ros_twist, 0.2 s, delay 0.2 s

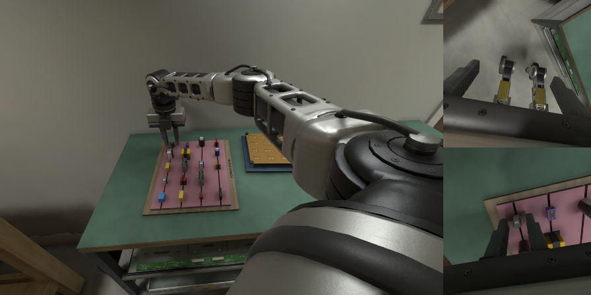R 572 -364 860, 0 0 -100, -72 -69 0, 27. L 388 113 1022, 0 0 -100, 0 -100 0, 110. Base. Head -50 40. Camera 95 -66 1275, 49 -59 -64, -77 -64 0

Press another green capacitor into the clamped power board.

right_twist: {linear: {x: -0.003, y: -0.001, z: -0.001}, angular: {x: 0.00, y: 0.00, z: 0.00}}
right_gripper: {position: 0.027}
left_twist: {linear: {x: 0.000, y: 0.000, z: 0.000}, angular: {x: 0.00, y: 0.00, z: 0.00}}
left_gripper: {position: 0.110}
cmd_vel: {linear: {x: 0.000, y: 0.000}, angular: {z: 0.00}}
head: {pan: 0.00, tilt: 0.00}
